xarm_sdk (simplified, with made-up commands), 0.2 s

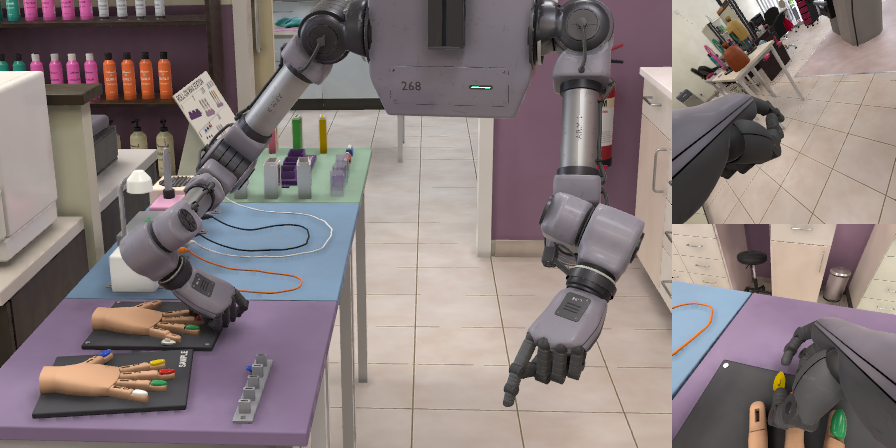R 213 -403 14, -49 -15 -86, -10 99 -12, 17, tips 15 24 109, 23 69 109, 5 43 74, -11 40 66, -27 37 60. L 598 212 125, 4 -11 -99, -91 42 -9, 0, tips 27 -83 88, 26 -110 121, 5 -41 64, -11 -37 59, -27 -37 55. Base. Camera 1831 288 739, -92 -26 -30, -27 96 -2
right.set_servo_cartesian([212.7, -403.4, 13.8, -172.3, -30.2, -177.8])
right.set_gripper_position(147)
right.move_thumb(15.3, 24.5, 108.6)
right.move_index(22.9, 68.7, 109.5)
right.move_middle(5.0, 43.5, 74.0)
right.move_ring(-11.3, 40.1, 65.8)
right.move_little(-27.0, 37.5, 59.6)
left.set_servo_cartesian([597.7, 212.0, 124.7, -174.9, -4.9, -115.1])
left.set_gripper_position(0)
left.move_thumb(26.8, -83.3, 87.7)
left.move_index(26.5, -110.1, 121.1)
left.move_middle(5.0, -40.6, 63.6)
left.move_ring(-11.2, -37.5, 58.9)
left.move_little(-26.9, -36.6, 54.8)
base.move(0.0, 0.0, 0.0)

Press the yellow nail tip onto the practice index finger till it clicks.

right.set_servo_cartesian([212.3, -404.1, 9.5, -172.2, -30.2, -177.6])
right.set_gripper_position(150)
right.move_thumb(15.3, 23.9, 108.7)
right.move_index(22.4, 68.8, 109.4)
right.move_middle(5.0, 43.8, 73.8)
right.move_ring(-11.4, 40.1, 65.8)
right.move_little(-27.0, 37.5, 59.7)
left.set_servo_cartesian([597.7, 211.2, 124.7, -174.9, -4.9, -115.1])
left.move_thumb(26.9, -83.1, 87.6)
left.move_index(26.6, -110.7, 121.3)
left.move_middle(5.0, -40.0, 64.0)
left.move_ring(-11.1, -37.5, 58.8)
left.move_little(-26.7, -36.6, 54.8)
base.move(-0.1, 0.0, 0.0)
